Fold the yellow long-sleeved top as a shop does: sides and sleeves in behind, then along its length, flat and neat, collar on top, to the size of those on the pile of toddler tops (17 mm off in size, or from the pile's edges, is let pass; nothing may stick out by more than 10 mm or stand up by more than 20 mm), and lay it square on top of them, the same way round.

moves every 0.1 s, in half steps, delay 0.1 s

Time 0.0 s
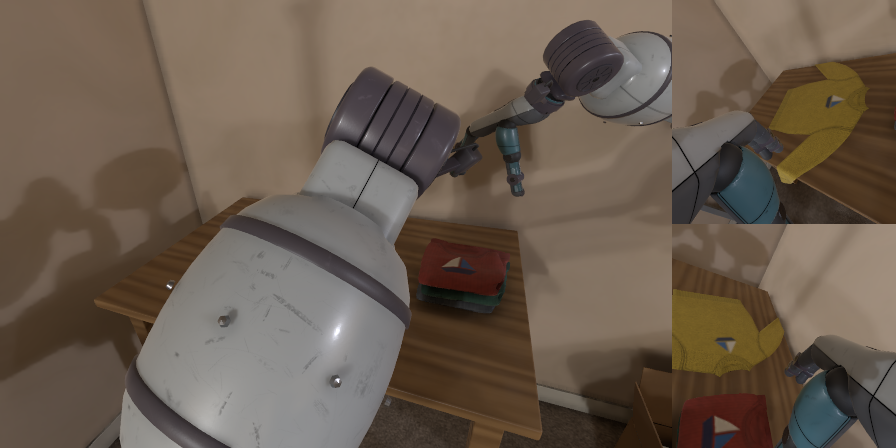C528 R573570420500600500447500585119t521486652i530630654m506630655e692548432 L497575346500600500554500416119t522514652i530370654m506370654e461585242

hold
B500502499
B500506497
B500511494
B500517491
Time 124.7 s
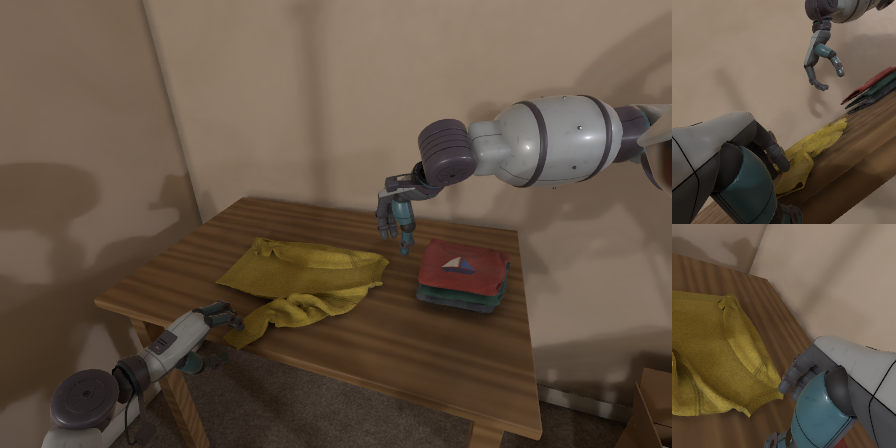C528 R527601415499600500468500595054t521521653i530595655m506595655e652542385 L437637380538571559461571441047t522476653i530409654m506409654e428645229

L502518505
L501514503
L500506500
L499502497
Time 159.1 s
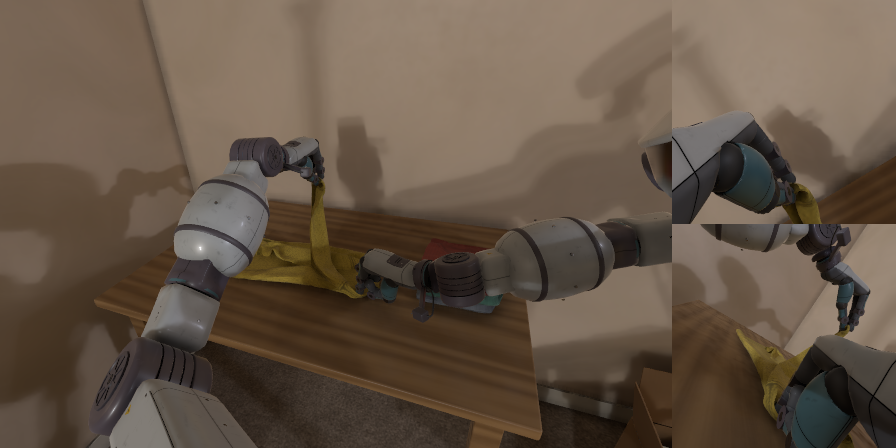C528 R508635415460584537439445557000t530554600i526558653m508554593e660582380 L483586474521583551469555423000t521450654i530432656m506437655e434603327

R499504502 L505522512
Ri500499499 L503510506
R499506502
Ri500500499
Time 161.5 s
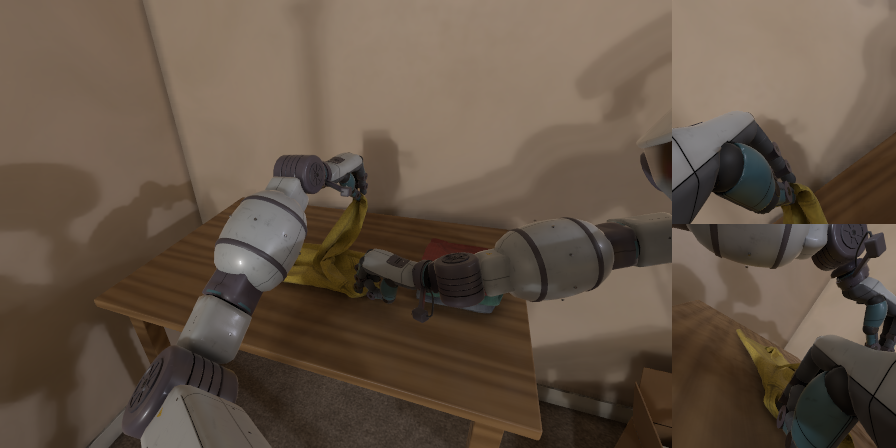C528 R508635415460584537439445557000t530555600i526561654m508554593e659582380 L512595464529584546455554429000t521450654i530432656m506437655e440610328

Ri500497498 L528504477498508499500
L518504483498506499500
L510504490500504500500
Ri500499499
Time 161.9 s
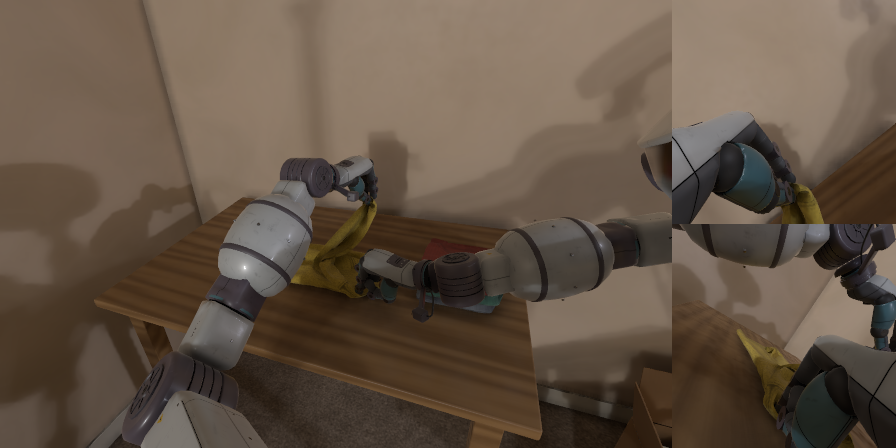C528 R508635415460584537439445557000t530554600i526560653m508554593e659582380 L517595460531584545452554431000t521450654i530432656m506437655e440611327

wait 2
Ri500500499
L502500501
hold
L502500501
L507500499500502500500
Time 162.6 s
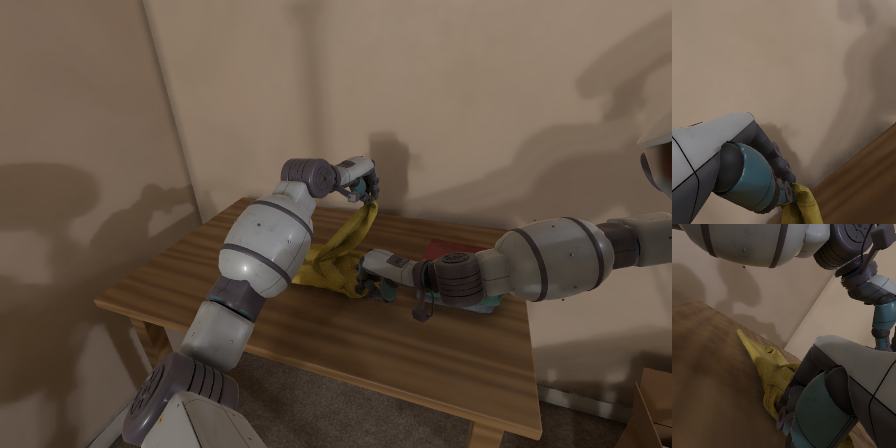C528 R508635415460584537439445557000t530554600i526560654m508554593e659582380 L517595460531584545452554431000t521450654i530432656m506437655e440611327

Ri500501500 L514500499
L522500498500504500500
L524500497500506500500
Ri499501500 L527500496500506500500
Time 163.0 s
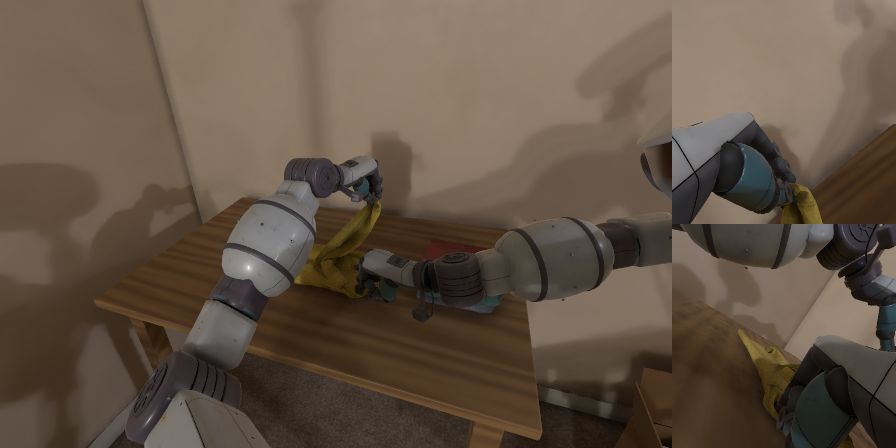C528 R508635415460584537439445557000t530554600i526560654m508554593e659582380 L521595460532584544450554432000t521450654i530432656m506437655e441611328

L524500497500504500500
L522500498
L514500499500502500500
Ri499502500
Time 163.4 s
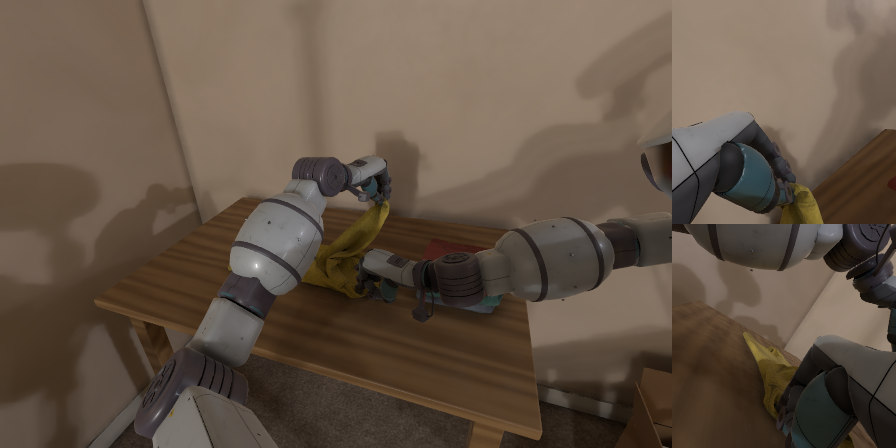C528 R508635415460584537439445557000t530554600i526560654m508554593e659582380 L526595459533584543449554434000t521450654i530432656m506437655e443612329

hold
hold
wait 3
Ri499502501
hold
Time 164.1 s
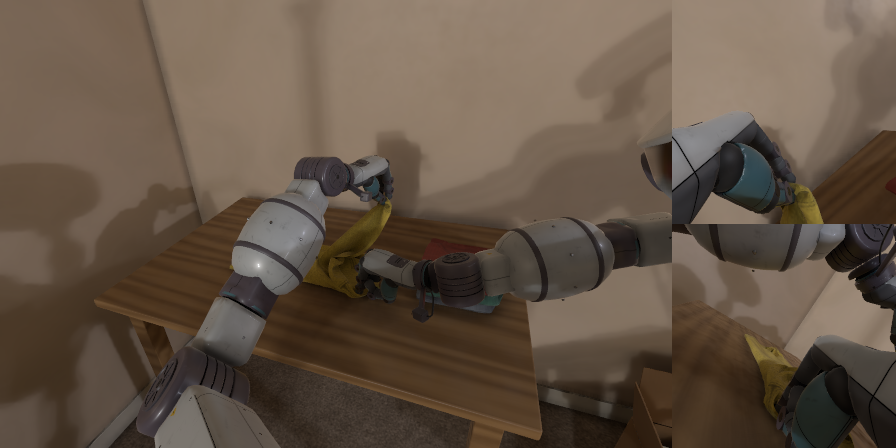C528 R508635415460584537439445557000t530554600i526560654m508554593e659582380 L526595459533584543448554434000t521450654i530432656m506437655e443612329

R501504503i499501500 L498500504
R501500503 L494500508498498499500
R503496504i500499500 L486502513498496499500
R504492502498500499500i500498499 L479502518500494500500
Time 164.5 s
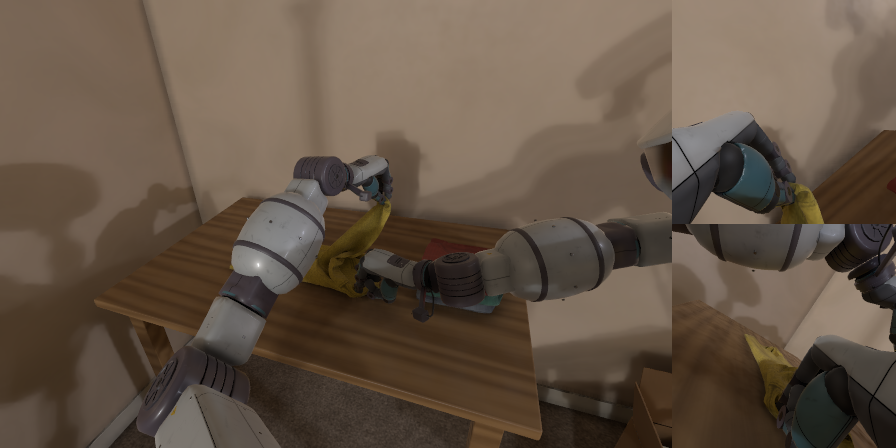C528 R508635415460584537439446557000t530555600i525562654m508554593e660582380 L525595460533584543449554433000t521450654i530432656m506437655e443611330

R504486502 L473502524500492500500
R504482502497502496500i500499500 L466502530500490500500
R504480500497504496500i500497499 L461502531500488500500
R504478500497504496500i500498500e499472506 L458502532500488500500
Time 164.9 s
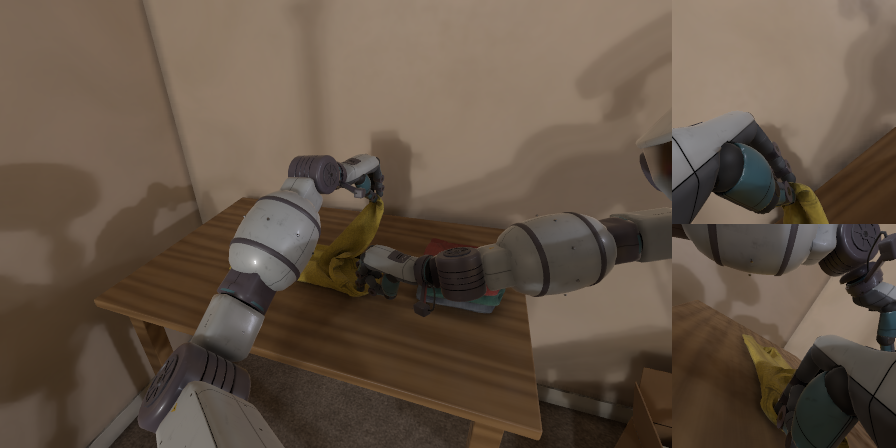C528 R509632416462585536438447559000t530555600i526560654m508554593e660579380 L518595466530584545453554430000t521450654i530432656m506437655e444610331

R505480498496504495500i500500501 L457502529502488501500
R504478497496504495500 L456500527502486501500
R504482497496504495500 L455500526500486500500
R504480497496506495500 L455500526500488500500
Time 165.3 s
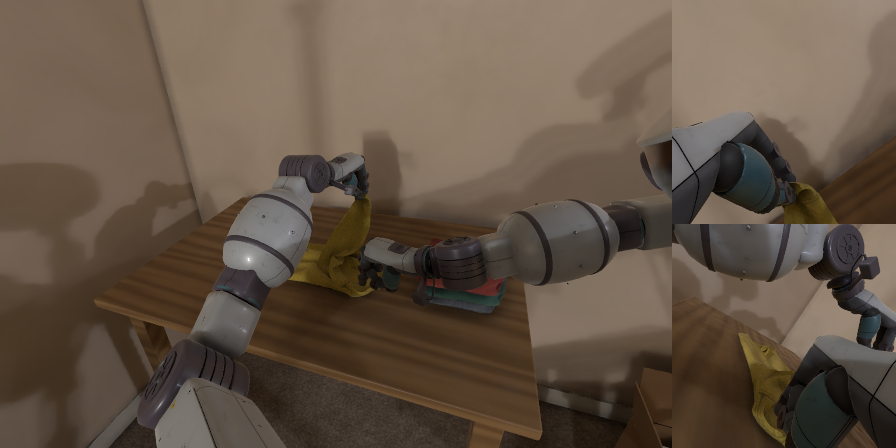C528 R510627415465587535439451562000t530554600i526560654m508554593e659574381 L509596472526584547460554426000t521450654i530432656m506437655e443609331

R503480495494508494500 L453500525502488501500
R500480491494508494500 L453500525502486501500
R501480489494508494500e485472510 L454500523500486500500e493488501
R501484489492510494500 L455502521500488500500
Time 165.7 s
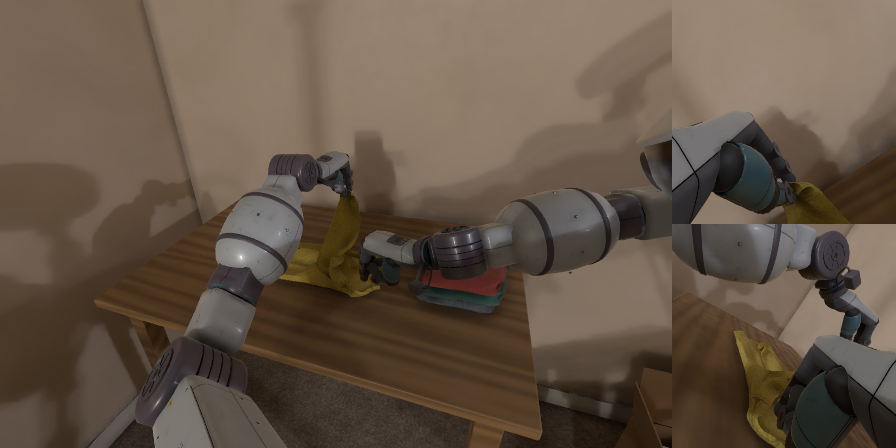C528 R511623414470590533441456567000t530554600i526560654m508554593e657569383 L499596477522584550467554423000t521450654i530432656m506437655e442607331

R503484490492510494500 L458502519500490500500
R500488491494508494500 L467500514500492500500
R501490494496506495500 L476500510500494500500
R500494496497504496500 L485500508502496501500
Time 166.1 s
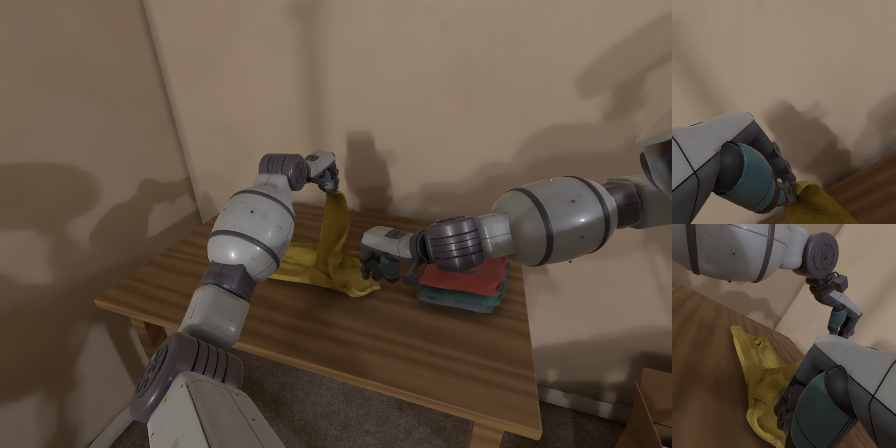C528 R511620412476592531444461573000t530554600i526560654m508554593e654565384 L490596481519584551473554420000t521450654i530432656m506437655e441606331

L491500504502496501500
hold
hold
hold
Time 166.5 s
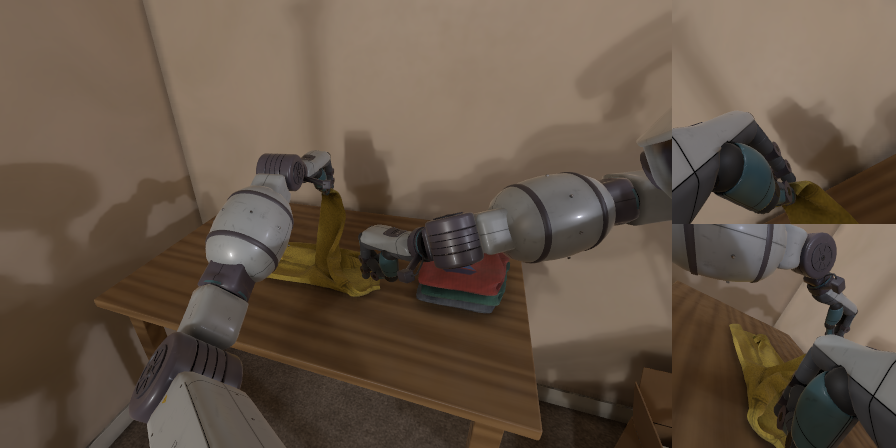C528 R512620411477593530444462574000t530554600i526560654m508554593e654565385 L488596482517584552474555420000t521450654i530432656m506437655e441606331

hold
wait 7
R502498496 L496500500500498500500
R503496495498500499500 L490498502499496502500
R504492493496502498500 L482496504499490502500
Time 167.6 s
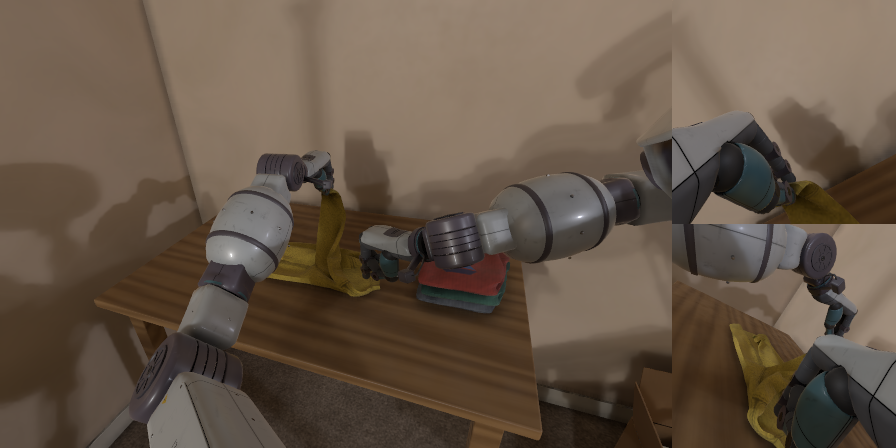C528 R512619410478593530444463574000t530554600i526560654m508554593e654565385 L487596482516584552475554420000t521450654i530432656m506437655e441606331

R506488489496502498500 L475496505500486500500
R508484484496502498500 L467496503500482500500
R511482483496502495500 L459494501500478500500
R512478482496502495500e504474500 L454494501500474500500
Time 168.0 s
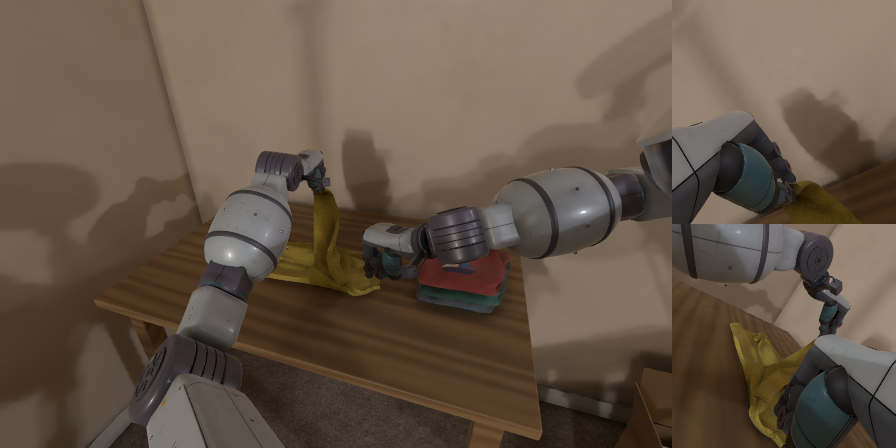C528 R514616408480594527445466576000t530554600i526560654m508554593e655562385 L480594483510584553486554417000t521450654i530432656m506437655e441607331

R511478479493502496500e504470500 L451496499499470502500
R513478480493502496500e501476498 L454494493501470503500
R513478480494502494500 L457492491502470501500
R513476480496504495500 L456494488502470501500
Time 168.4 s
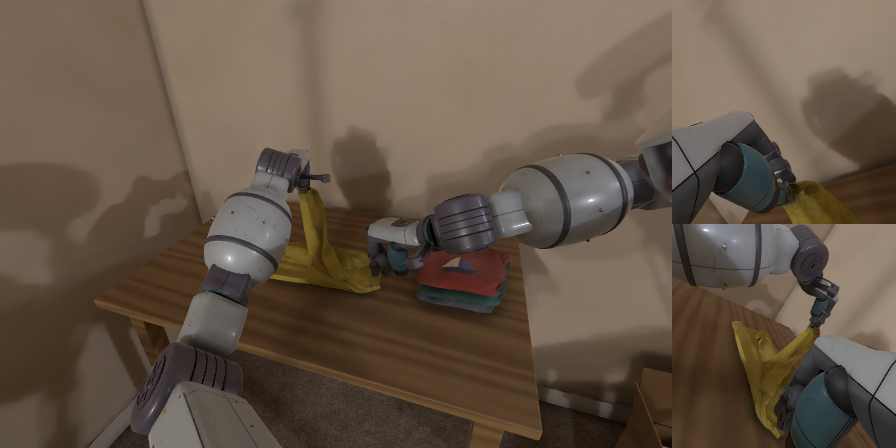C528 R517612403483596524445471578000t530554600i526560654m508554593e656557384 L469593482498584554504554416000t521450654i530432656m506437655e442610329

R513478480496504495500 L458494482501470503500
R512480482493502496500 L456494476501470503500
R511480483493502496500 L458494473502470501500e498510492
R511480483494502494500 L459496471502470501500
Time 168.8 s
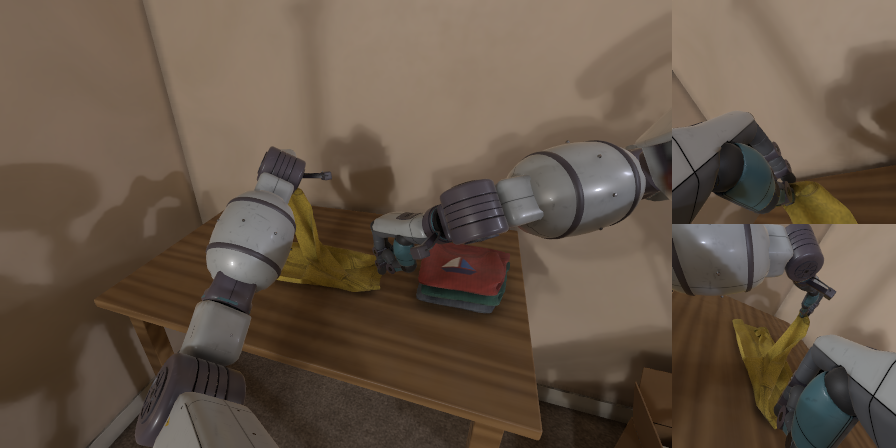C528 R520607399486597520446476581000t530554600i526560654m508554593e656553384 L460592477486583553522555420000t521450654i530432656m506437655e442613328

R511482483494502494500 L461498468501470503500
R508482484495502497500 L465500468499470502500
R508482486495502497500 L468500467499470502500
R507486488496502495500e497478501 L470504463501472503500
